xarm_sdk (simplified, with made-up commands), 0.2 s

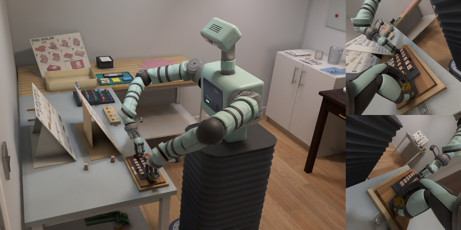R 421 -95 46, 0 0 -100, -18 98 0, 18, tips 12 24 104, 21 55 105, 5 55 105. L 420 105 45, 1 1 -100, -18 98 1, 18, tips 16 -23 104, 20 -53 105, 5 -54 104. Base. Camera 849 1285 970, -36 -82 -44, -93 37 5
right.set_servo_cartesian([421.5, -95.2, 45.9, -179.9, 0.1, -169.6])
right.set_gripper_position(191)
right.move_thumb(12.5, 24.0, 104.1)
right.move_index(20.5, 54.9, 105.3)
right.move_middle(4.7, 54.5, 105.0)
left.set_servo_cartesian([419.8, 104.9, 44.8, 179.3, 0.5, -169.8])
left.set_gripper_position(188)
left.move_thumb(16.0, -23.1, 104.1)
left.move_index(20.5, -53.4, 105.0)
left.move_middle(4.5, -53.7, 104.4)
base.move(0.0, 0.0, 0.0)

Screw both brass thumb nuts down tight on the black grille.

right.set_servo_cartesian([421.5, -95.1, 45.3, -179.4, 0.1, -187.1])
right.set_gripper_position(33)
right.move_thumb(14.6, 39.5, 99.8)
right.move_index(19.1, 47.3, 103.2)
right.move_middle(4.6, 46.9, 102.0)
left.set_servo_cartesian([419.6, 104.9, 45.3, 179.8, 0.0, -188.3])
left.set_gripper_position(29)
left.move_thumb(12.1, -39.1, 99.1)
left.move_index(18.9, -47.2, 102.2)
left.move_middle(5.5, -48.7, 102.4)
